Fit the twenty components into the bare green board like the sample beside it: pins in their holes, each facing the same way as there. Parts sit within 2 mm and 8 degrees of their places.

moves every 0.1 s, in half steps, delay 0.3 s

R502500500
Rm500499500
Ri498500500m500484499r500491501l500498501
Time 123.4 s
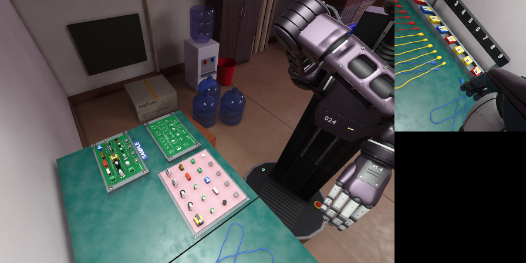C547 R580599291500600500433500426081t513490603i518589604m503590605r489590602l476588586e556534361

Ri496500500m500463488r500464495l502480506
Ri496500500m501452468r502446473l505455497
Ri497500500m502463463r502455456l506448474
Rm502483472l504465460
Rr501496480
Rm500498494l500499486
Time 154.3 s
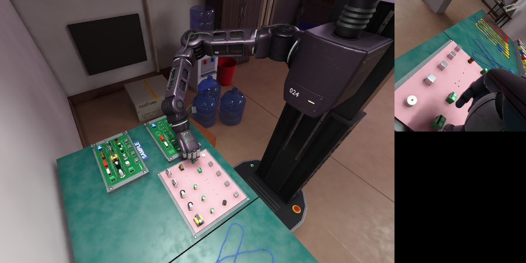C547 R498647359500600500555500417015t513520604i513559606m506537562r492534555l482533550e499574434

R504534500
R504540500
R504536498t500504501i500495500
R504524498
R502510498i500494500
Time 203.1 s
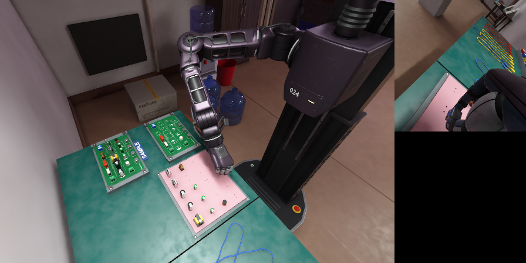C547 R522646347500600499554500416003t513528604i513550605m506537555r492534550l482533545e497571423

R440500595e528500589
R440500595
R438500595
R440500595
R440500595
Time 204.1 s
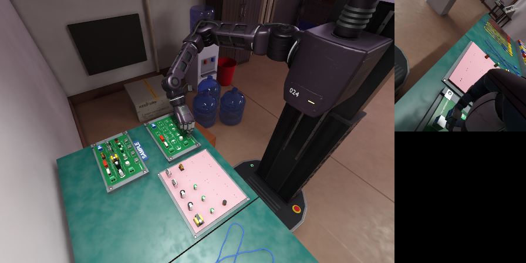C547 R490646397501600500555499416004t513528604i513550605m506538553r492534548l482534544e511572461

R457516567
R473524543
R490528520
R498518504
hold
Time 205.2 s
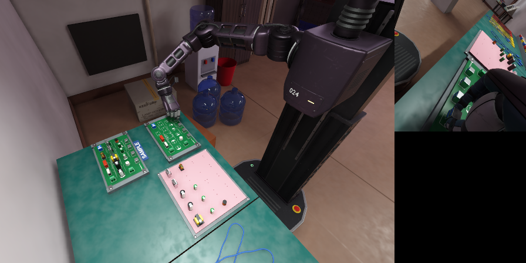C547 R477651417500600500555500416004t513528604i513550605m506538553r492534548l482534544e512574461

R500508500
R502508500
R502508498
R502506498
R502508498
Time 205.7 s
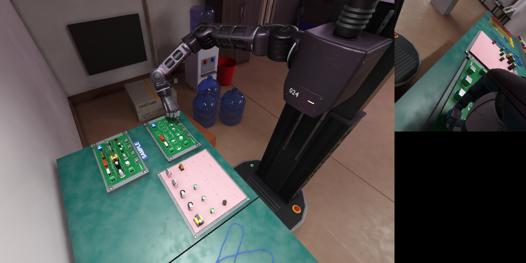C547 R476653418502600499555498416004t513528604i513550605m506538553r492534548l482534544e511575459

hold
hold
hold
hold
hold
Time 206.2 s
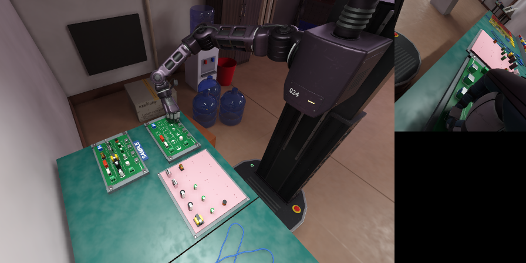C547 R476655417502600499555498416004t513528604i513550605m506538553r492534548l482534544e510576459

R502498500t501507498i501492497r500501499l500501499
Rt500502499i500497499l500501500
Rt500499500i500501500r500499500l500500501
Rt500497500i500503500r500499501l500499501
Rt500497500i499504500
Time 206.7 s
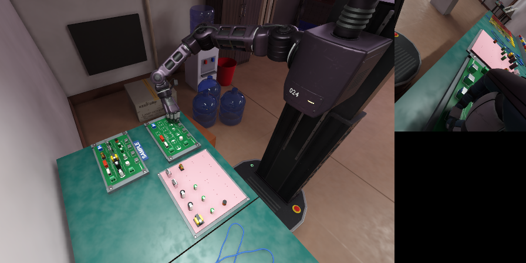C547 R476655418502600499555498416004t513527604i513550605m506538553r492535547l482534543e511576459

R500496498t500497500
R502482498t500499500i500503500m500500502r500500501l500500501
R502468496i500502500m500498504r500500503l501499503
R508458484500506500500m500499506r500499503
R519458466500512500500t500497500i500503500m500500503r500499503
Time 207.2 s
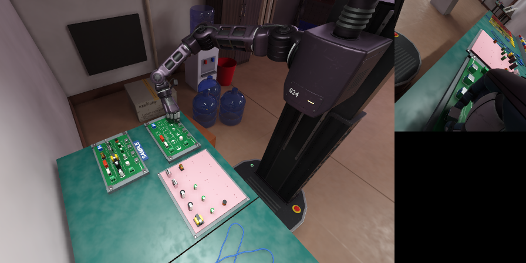C547 R476654417502600499555498416010t512523604i513554605m506538553r492534548l482533544e511575460

R531468441500516500500m500500502r500500504l500500501
R540480419500518500500m500500502l500500501
R548492403500520500500r500501503l500500501e494490494
R550496399500522500500l500500501
R550498399500522500500m500500502l500500501
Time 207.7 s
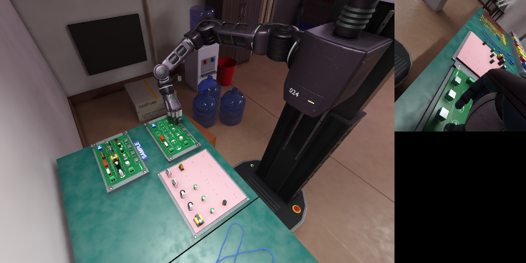C547 R482645406502600499546498411014t512521604i513558605m506536558r492533554l482533547e513572463

R550498401498522500500l500500502
R550498399498522500500
R550500399500522500500m500500502e467492445
R550500399500522500500e461482429
R550498399500524500500e462480417
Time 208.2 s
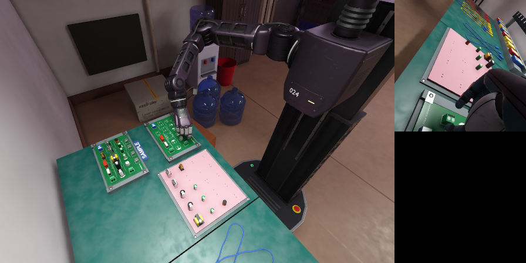C547 R494645381501600499528499404014t512521604i513558605m506536561r492534555l482532550e508571456

R552498399500524500500e468494417
R552498399500522500500e475520422
R552500401500522500500e483542422
R548500401500524500500e488544420
R548500399500524502500
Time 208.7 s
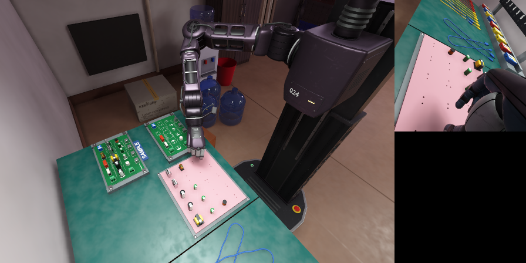C547 R507645354501600500509500400014t512521604i513558605m506536562r492534555l482532550e499570436

R548498399500524502500
R548498403500522500500
R544502411500520500500
R535508431500516502500
R527512451498512502500
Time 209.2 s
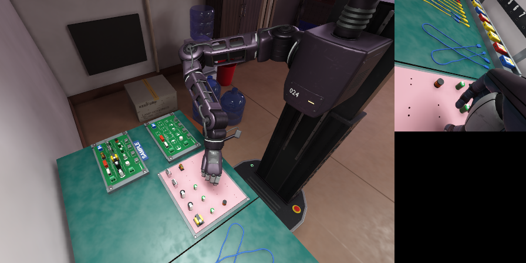C547 R520645329501600500489500401014t512521604i513558605m506536562r492534555l482532550e498581412

R514508474
R506502490500502500500
hold
R502500500
hold
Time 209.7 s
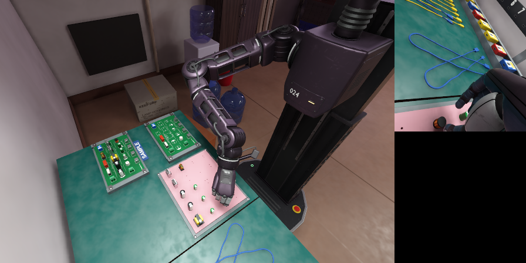C547 R525647317500600500480500402014t512521604i513558605m506536562r492534555l482532550e501586400

R502510500e500500500
R502526500e504510498
R502538500e508522498
R504540500e508526500
R504530500t500504500i500495500e506520500
R502518500e504512500
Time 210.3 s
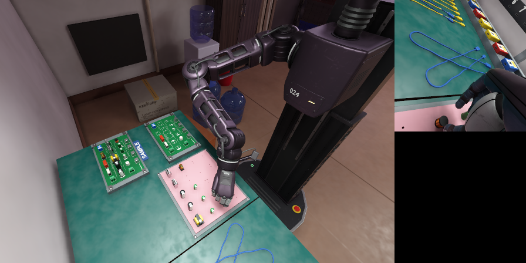C547 R525650318500600500480500402014t512521604i513558605m506536562r492534555l482532550e502588399

Ri500495500e502504500
Rt500503500i500495500
Rt500503500i500495500
Ri501495500
Rt500503500i501494500
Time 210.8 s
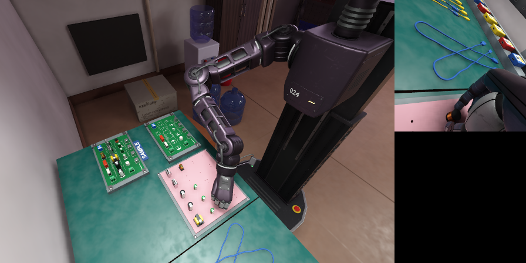C547 R525656318500600500480500402008t513524604i513553605m506536562r492534555l482532550e503591399

Rt500501500i500497499
R502492500t501505499i501494498m500500499r500500499l500500499
R502476500t501510497i502490496m500500497r500500497l501500498
R496462508
R488452522t501511497i502489496m500500497l501501498
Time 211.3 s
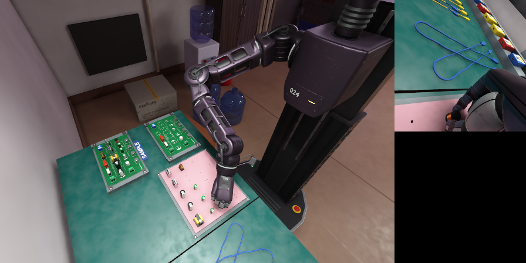C547 R525656318500600500480500402004t513526604i513549606m506536563r492534555l482532550e503591399

R475458546m500500497r500500498l501500498
R461470569r500500498e481462578
R450484587m500500497r499500498l500500498e486466596
R446494593e494470602
R446498595m500500497r500500498l500500498e502472604
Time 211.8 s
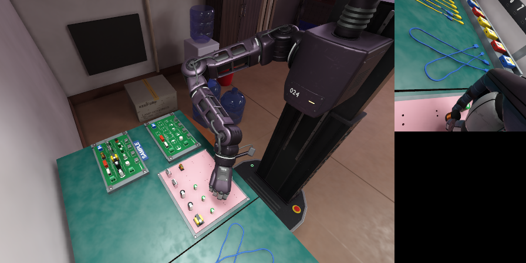C547 R521646324500600500480500402003t513527604i514548605m506536558r492534552l483533547e499583410

R446500597e510474602
R446500597e516470596
R444500597t502510497m500501498r500501498l500501499
R444498597
R444500595
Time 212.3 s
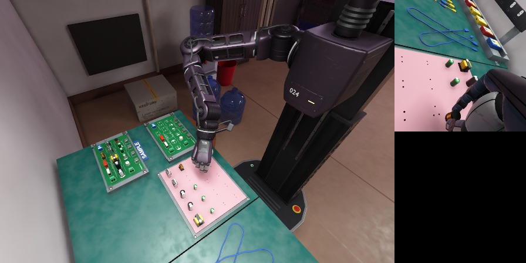C547 R507645349500600500480500402003t513527604i514548605m506536555r492534549l483533544e500576436

R444500595
R444500595
R446498595
R446500595
R444500595500500502500
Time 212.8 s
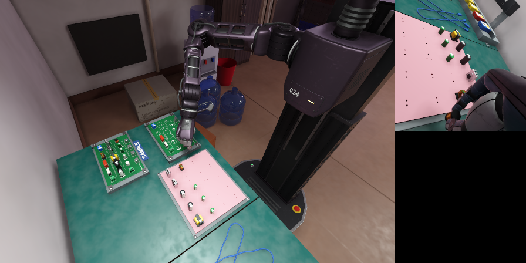C547 R491645374500600500480500402003t513527604i514548605m506537553r492535548l482534544e508569456

R444500595
R444500595
R446500593
R452506585
R461514569
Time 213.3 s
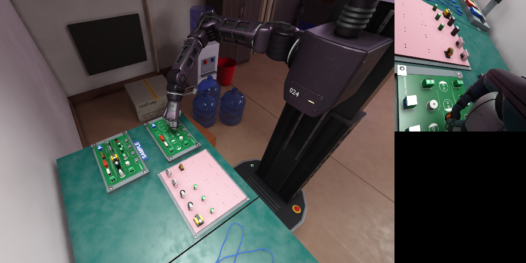C547 R477645399500600500479500402003t513527604i514548605m506537553r492535548l482534544e517570468

R473524545
R488530522
R496526506e488504488
hold
hold
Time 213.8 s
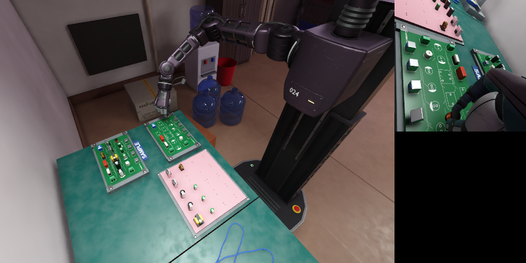C547 R466649417500600500480500402003t513527604i514548605m506537553r492535548l482534544e517572469

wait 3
R502498498
hold
R502498498
hold
R502498498
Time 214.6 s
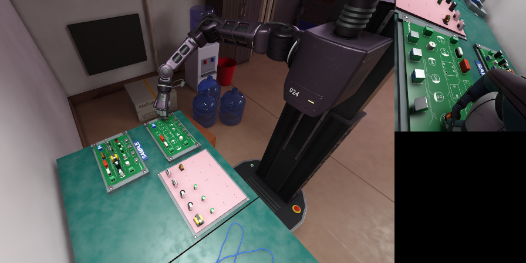C547 R466651417500600500480500402003t513527604i514548605m506537553r492535548l482534544e517571468

hold
Rt503510497i501490497m500501500r499501499l500501499
R502502498498500500500
R500504498496500502500
R500506498
R500508498
R502508498
R502506498
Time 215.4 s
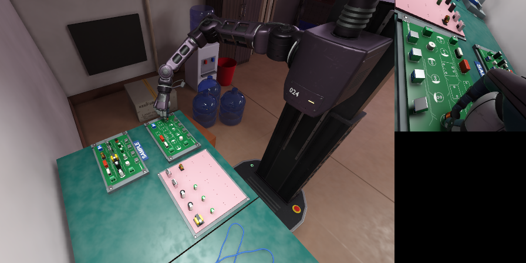C547 R465652417499600498480498402004t515527604i514548606m506538553r491536547l482535543e517572467

R502506498
R502508500t500510497i501489496
hold
R500506500
hold
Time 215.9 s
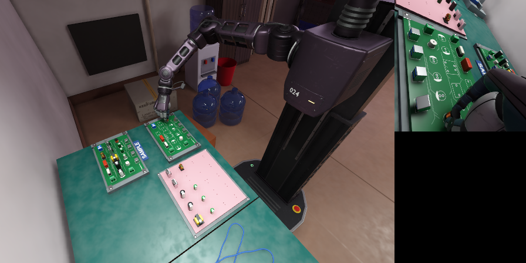C547 R466654417499600498480498402003t515528604i514548606m506538553r491536547l482535543e516573467

hold
hold
R502500500
R502494500t499509498
R500490500
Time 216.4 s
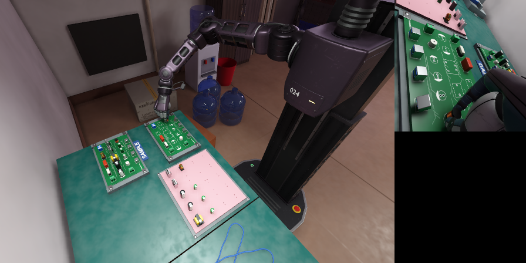C547 R466654417499600498480498402003t515528604i513548606m506538553r491536547l482535543e516573467

R500486498
R502488498
hold
hold
hold
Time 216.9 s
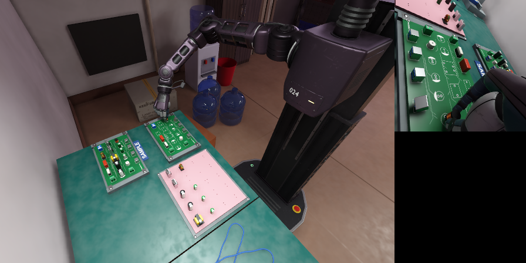C547 R465652417499600498480498402004t513527605i513548606m506538553r491536547l482535543e517572468

R502500500496496498500
R502500500494492496500
R502500498492492496500
R500502498492494498500
R500502500496496498500
R502504500
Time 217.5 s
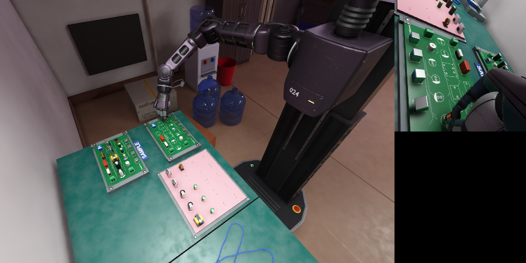C547 R466652417501600495483495402004t513527605i513548606m506538553r491536547l482535543e516573467

R502506498
R502506498
R502506498
R502506500
R502504500
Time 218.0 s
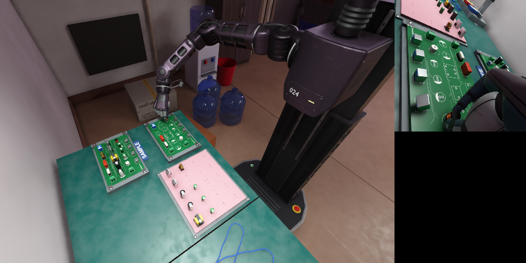C547 R466653417502600493485493401004t513527605i513548606m506538553r491536547l482535543e515574466

hold
hold
R502498498t500508498i502492497
Rt500503499i501497499
Rt500499500i500501500
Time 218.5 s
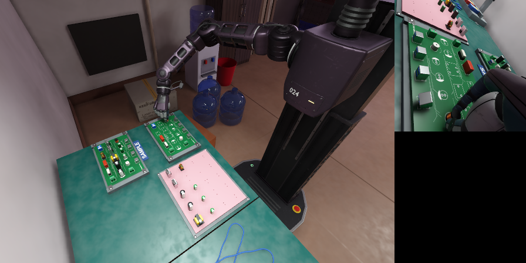C547 R466654417502600493485493401004t513527605i513548606m506538553r491536547l482535543e515574465

Rt500497500i499503500
Rt501495500i499505500
R500496498t500494500i499508499m500498503r500500503l500500502
R500482498t500497500i499506500m500499503r500499503l500499502
R502470498500498502500t499500500i499503500m500500505r500498506l501498505
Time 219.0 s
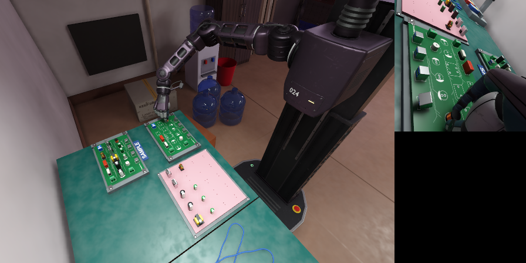C547 R466654417502600493485493401007t513525605i513550606m506538553r491536547l482535543e515574465

R506466500500490508500m500500503r500500504l500499503
R508468500502482512500m500498504r500500503
R512474498504474516500m499499504r500500502l500500501
R518480500504470518500m499499503r500500502l501500501
R522486500504470520500
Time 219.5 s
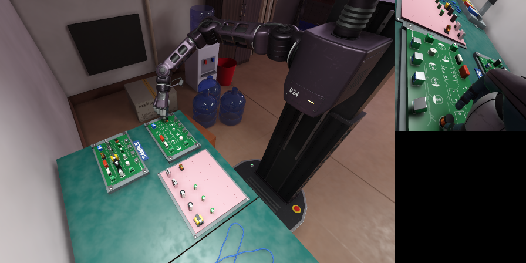C547 R466649417499600493490493401013t513522605i512557606m506537558r491534553l482533547e517572468

R524490502502470522500m500501501r500500501l500500501
R526496502500470520500m500501501l500500501
R526498502500470520500r500499501l500500501
R526500502498470520500
R524500502498470520500m500500501l501500501
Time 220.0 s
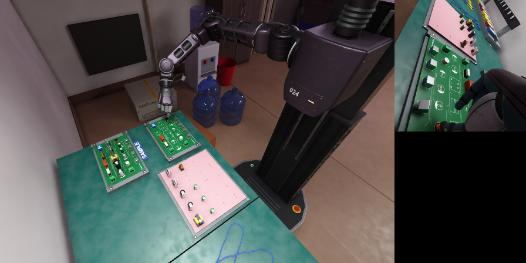C547 R470645418483598493517496402012t513522605i512557606m505536561r491534555l482533548e521570472

R526502502496470520500
R524502502494470518500
R524506502494470518500
R520508502494472518500
R512506502496484512500
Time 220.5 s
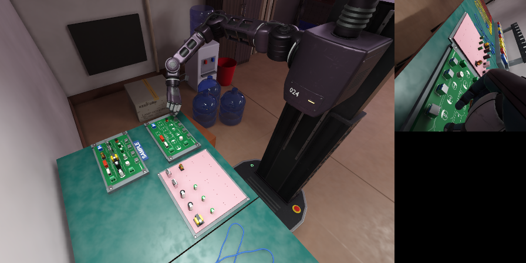C547 R476645419469594484543499410012t513522605i512557606m505536562r491534556l482533550e525569476

R504502500498494504500
R502500498
hold
hold
R498516498498500502500
